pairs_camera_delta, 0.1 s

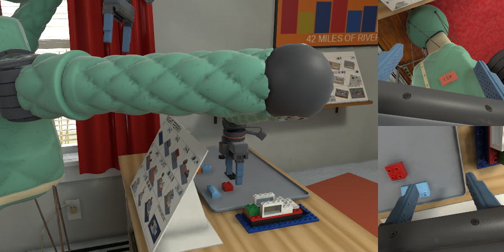R 142 157 1074, 2 97 26, 25 25 -94, 73. L -204 -236 967, -7 100 2, -22 0 -98, 110. Base. Camera 1336, -2 -96 -27

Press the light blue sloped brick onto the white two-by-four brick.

R: position x=-41 y=+11 z=+47 rotation rx=+0.1 ry=+0.1 rz=+0.2 | L: position x=+0 y=+1 z=-1 | base forward=+0 left=+0 turn_left=+0.0
